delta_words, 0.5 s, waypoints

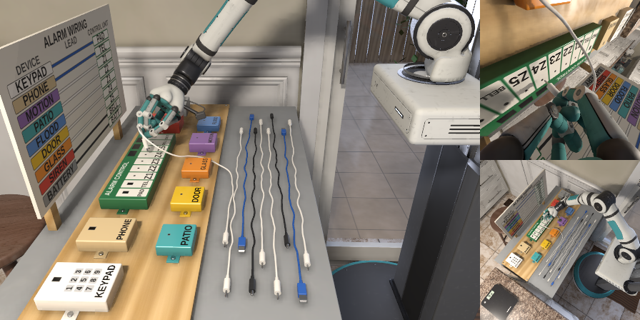R -253 438 920, -50 60 -62, -68 -72 -15, 15, tips 0 31 90, 5 -2 140, -1 -6 126, -8 3 143, 16 6 106. Base. Camera 1377, -1 49 87, 100 1 0

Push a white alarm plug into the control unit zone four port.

R right 1 up 2 tipnear 2 tipleft 2 open 3t500497511i487505489m492493487r513490489l504501489
